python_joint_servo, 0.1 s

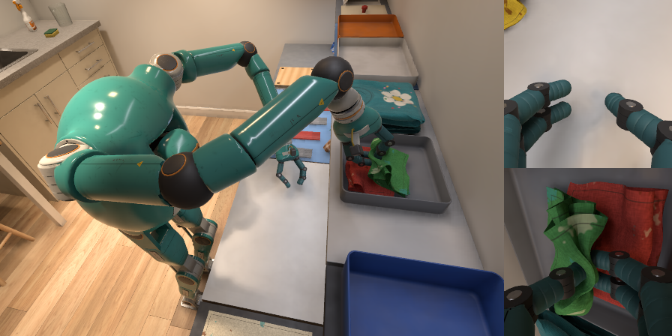R joints 106 37 -65 61 81 -80 -135, 661 -58 429, 49 15 -86, -87 0 -50, 0, tips 0 -8 143, 12 7 144, -12 9 144. L joints 70 67 -98 101 -73 10 -126, 470 170 53, 32 -60 -73, -88 -47 0, 31, tips 0 25 146, 12 -23 146, -12 -23 147. Torso joints 485. Base. Camera 526 -557 877, -20 67 -71, 97 22 -7
right.servo_j([1.855, 0.645, -1.142, 1.059, 1.410, -1.391, -2.350])
right.gripper.move(0.000)
right.move_thumb(0.000, -0.008, 0.143)
right.move_index(0.012, 0.007, 0.144)
right.move_middle(-0.012, 0.009, 0.144)
left.servo_j([1.224, 1.171, -1.710, 1.763, -1.268, 0.183, -2.195])
left.gripper.move(0.031)
left.move_thumb(0.000, 0.025, 0.146)
left.move_index(0.012, -0.023, 0.146)
left.move_middle(-0.012, -0.023, 0.147)
torso.move(0.485)
base.move(0.000, 0.000, 0.000)

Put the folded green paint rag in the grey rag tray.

right.servo_j([1.858, 0.644, -1.143, 1.056, 1.414, -1.399, -2.352])
right.move_thumb(0.000, 0.013, 0.130)
right.move_index(0.012, -0.010, 0.135)
right.move_middle(-0.012, -0.010, 0.135)
left.move_index(0.012, -0.024, 0.146)
left.move_middle(-0.012, -0.024, 0.147)
